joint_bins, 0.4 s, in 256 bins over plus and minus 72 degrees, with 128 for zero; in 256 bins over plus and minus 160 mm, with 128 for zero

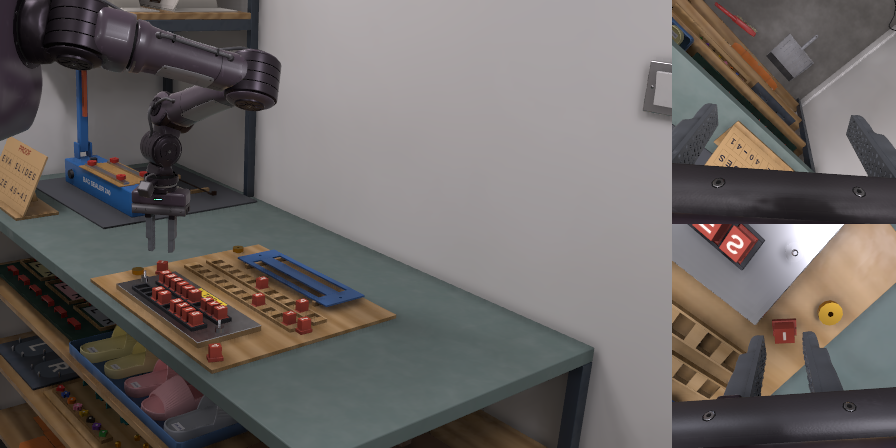R joints 62 61 -91 109 -69 -21 132, 373 -257 74, -1 0 -100, -5 100 0, 31. L joints -28 130 30 112 -72 30 137, 443 321 364, 0 0 -100, 0 100 0, 110. Torso joints 885. Base. Camera -1256 -801 683, 95 10 -31, 13 -99 5

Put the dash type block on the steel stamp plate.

126 125 128 123 131 128 128 71 128 128 128 128 128 128 128 255 128 128 128 128
